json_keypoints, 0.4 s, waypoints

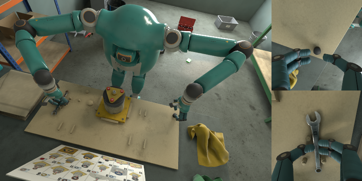R 459 -300 16, 0 -1 -100, 1 -100 1, 8, tips 0 -13 129, 12 11 131, -12 12 130. L 345 372 54, -1 1 -100, -93 -36 1, 28, tips 0 23 129, 12 -23 131, -12 -22 130. Base. Camera 774 139 766, -59 -4 -81, -23 97 12
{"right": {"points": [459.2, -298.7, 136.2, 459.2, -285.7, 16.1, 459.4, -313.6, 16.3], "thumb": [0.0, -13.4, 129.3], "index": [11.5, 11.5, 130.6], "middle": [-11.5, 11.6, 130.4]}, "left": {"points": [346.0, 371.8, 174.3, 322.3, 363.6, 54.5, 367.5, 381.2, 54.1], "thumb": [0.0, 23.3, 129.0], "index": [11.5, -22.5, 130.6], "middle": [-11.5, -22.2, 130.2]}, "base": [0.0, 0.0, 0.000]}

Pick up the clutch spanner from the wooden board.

{"right": {"points": [460.1, -298.7, 139.2, 460.2, -289.7, 19.1, 460.4, -309.7, 19.3], "thumb": [0.0, -8.4, 126.3], "index": [11.5, 6.4, 128.6], "middle": [-11.5, 7.5, 128.5]}, "left": {"points": [346.0, 371.9, 174.2, 322.0, 363.6, 54.4, 367.7, 381.4, 54.0], "thumb": [0.0, 23.2, 129.1], "index": [11.5, -22.8, 130.5], "middle": [-11.5, -22.3, 130.1]}, "base": [0.1, 0.1, 0.000]}
